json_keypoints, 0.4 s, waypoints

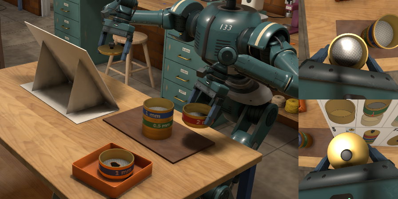R 463 -191 193, 40 10 -91, 26 -97 1, 102. L 443 245 114, 40 -10 -91, -24 -97 1, 103. Base. Camera 1450 1095 762, -62 -67 -42, -75 66 5
{"right": {"points": [415.8, -202.4, 302.2, 447.5, -132.0, 192.0, 479.1, -249.5, 193.2]}, "left": {"points": [395.3, 257.5, 223.0, 428.0, 185.6, 114.0, 457.8, 304.5, 113.3]}, "base": [0.0, 0.0, 0.000]}

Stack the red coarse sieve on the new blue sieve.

{"right": {"points": [416.0, -202.8, 302.5, 448.4, -137.0, 192.3, 478.1, -244.7, 193.4]}, "left": {"points": [420.9, 201.3, 275.8, 454.8, 134.3, 166.6, 482.1, 243.6, 166.0]}, "base": [-0.6, 0.1, 0.000]}
